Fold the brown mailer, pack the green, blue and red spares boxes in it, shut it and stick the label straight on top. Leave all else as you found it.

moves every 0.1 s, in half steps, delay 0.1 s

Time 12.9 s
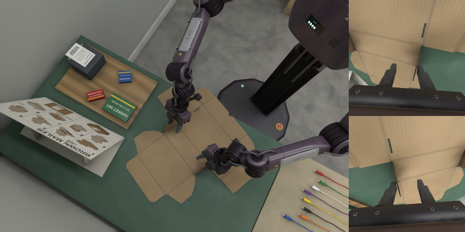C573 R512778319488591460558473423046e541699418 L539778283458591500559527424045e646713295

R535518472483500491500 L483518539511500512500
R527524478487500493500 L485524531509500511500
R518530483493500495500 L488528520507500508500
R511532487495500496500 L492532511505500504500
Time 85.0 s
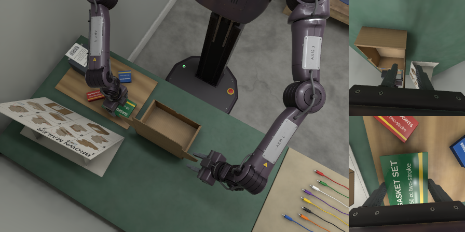C573 R451784347500600500549500587088e448687415 L528757283439571536450500414040e605680320

R502444503
R501480502
hold
hold
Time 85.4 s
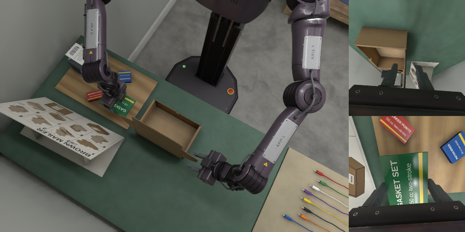C573 R451774347500600500549500587088e445683417 L528757283439571536450500414040e605680320

hold
hold
R544480494e504486479
R588464481e510472460
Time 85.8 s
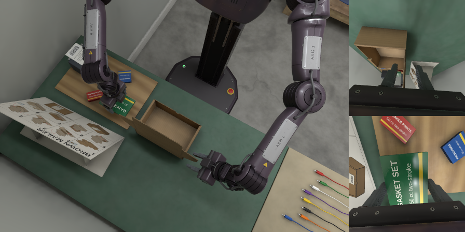C573 R452774347500600501550500587088e445683417 L528757283439571535450500414040e605680320

R605464471e519464444
R602476466500500500500e528462432
R598486459e542474427
R594494455e556494428
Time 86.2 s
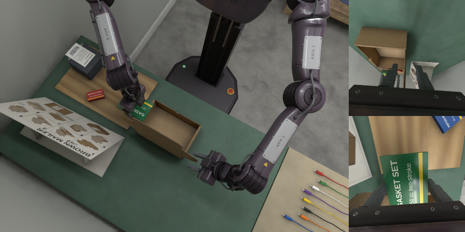C573 R474768340500600500549500587088e448676407 L528757283439571536450500414040e605680320

R592498451e567506431
R591502449499502498500e573508434
R589506450
R580512455
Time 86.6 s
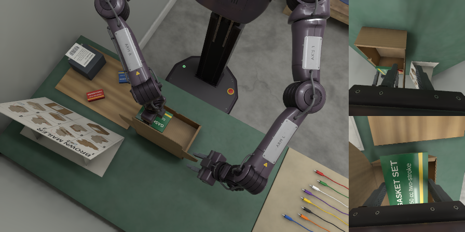C573 R494768328500600500550500586088e461676392 L528757283439571536450500414040e605680320

R561528466
R538548479
R515566490
R501574497
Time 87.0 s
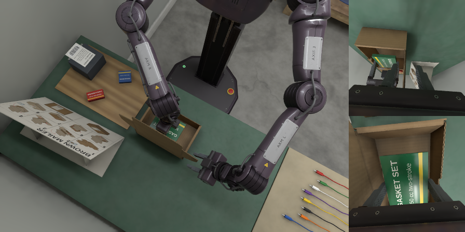C573 R506777320500600500550500586088e477679384 L528757283439571536450500414040e605680320

R497566502
R499552503498500501500
R499534503
R500518504500500500512
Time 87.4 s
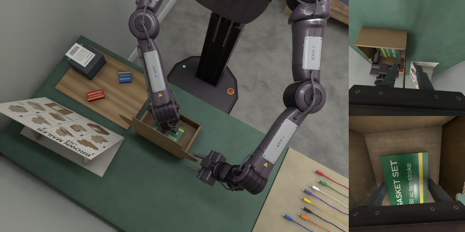C573 R506791320500600500550500586088e486686383 L528757283439571536450500414040e605680320

R498506505
R498500505
hold
hold
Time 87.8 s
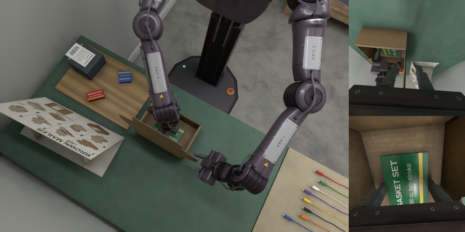C573 R506792320500600500550500586093e488687383 L528757283439571536450500414040e605680320

hold
R500494504
R501474506
R499450507
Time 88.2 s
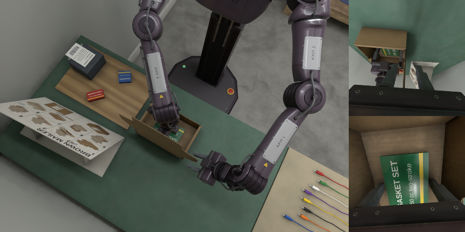C573 R506792320500600500550500586100e488687383 L528757283439571536450500414040e605680320

R498426508
R497414511500502500497
R486422524497508499500
R470442544496516497500
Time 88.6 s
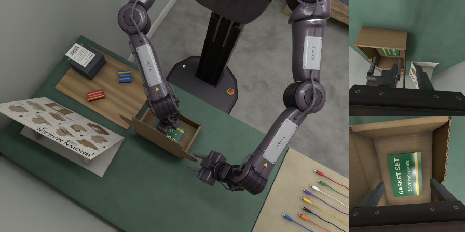C573 R506776321500600499551500586100e478681384 L528757283439571536450500414040e605680320

R450464567495526496497
R437482581493532495500e402492575
R434492587492534493497e407490588
R435492589492534493500e419496598
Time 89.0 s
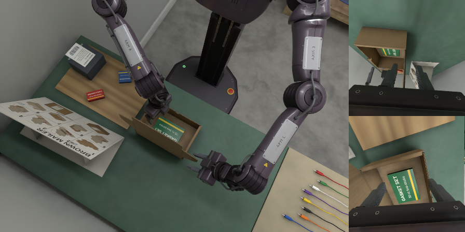C573 R494769335502600494568503573092e458679397 L528757283439571536450500414040e605680320

R435492589492534493497e430498605
R434494587492534493500e440494611
R433496585492536493497e453492613
R433498585493536495500e465494618
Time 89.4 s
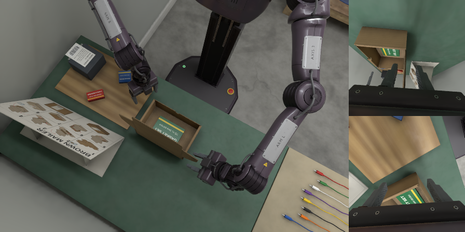C573 R480768354504599486585504553086e441678421 L528756283439571536450500414040e605680320

R433502585493534495497
R432506584492534493500
R432512584492534493497
R434514583491534496500
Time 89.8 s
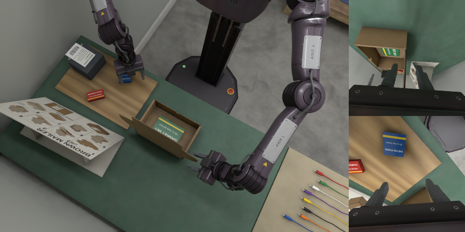C573 R465769372504598479596502528080e435674448 L528756283439571536450500414040e605680320

R448512568494526497500
R464508547496518497500
R481504524497510499500
hold
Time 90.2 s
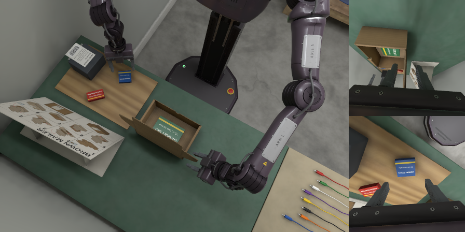C573 R454771385502597474599500510080e436668466 L528756284439571535450500414040e604680320

hold
R503498501
hold
hold
R503516501500500500497
